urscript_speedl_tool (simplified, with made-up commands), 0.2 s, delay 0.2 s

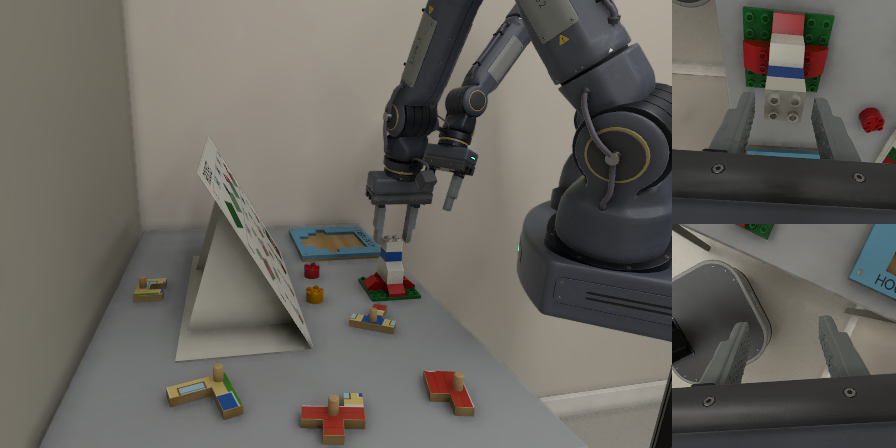R 224 223 973, -25 94 -23, -67 0 74, 56. L 116 256 825, -4 98 17, -97 0 -22, 47. Base. Camera 367, 1 28 96, 100 -4 0

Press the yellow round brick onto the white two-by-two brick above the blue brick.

right: speedl(in_tool([-0.001, -0.002, -0.001, 0.00, 0.00, 0.00]), a=5)
right: rq_move(126)
left: speedl(in_tool([0.010, 0.097, -0.076, -0.11, -0.09, -0.52]), a=5)
left: rq_move(147)
set_base([0.000, 0.000, 0.00])
